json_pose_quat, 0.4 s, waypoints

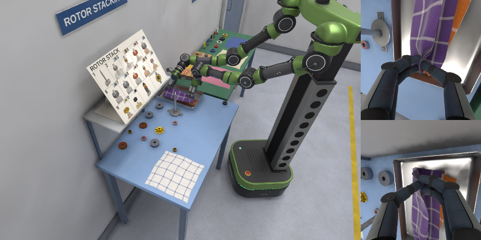R 787 -251 65, 41 17 -90, -40 -85 -34, 0, tips 0 -6 141, 12 5 143, -12 6 144. L 631 -157 60, 28 25 -93, -45 -82 -36, 0, tips 0 7 142, 12 -7 144, -12 -9 145. Base. Camera 816 1207 1153, -6 -71 -70, -100 6 2
{"right": {"position": [0.787, -0.251, 0.065], "rotation": [0.136, -0.945, 0.237, -0.181], "gripper": 0.000, "thumb": [0.000, -0.006, 0.141], "index": [0.012, 0.005, 0.143], "middle": [-0.012, 0.006, 0.144]}, "left": {"position": [0.631, -0.157, 0.060], "rotation": [0.159, -0.948, 0.254, -0.108], "gripper": 0.000, "thumb": [0.000, 0.007, 0.142], "index": [0.012, -0.007, 0.144], "middle": [-0.012, -0.009, 0.145]}, "base": [0.000, 0.000, 0.000]}

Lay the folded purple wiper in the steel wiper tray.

{"right": {"position": [0.775, -0.272, 0.047], "rotation": [0.124, -0.947, 0.243, -0.169], "thumb": [0.000, 0.010, 0.132], "index": [0.012, -0.008, 0.137], "middle": [-0.012, -0.007, 0.138]}, "left": {"position": [0.621, -0.177, 0.047], "rotation": [0.148, -0.951, 0.255, -0.099], "thumb": [0.000, -0.010, 0.133], "index": [0.012, 0.007, 0.138], "middle": [-0.012, 0.005, 0.138]}}
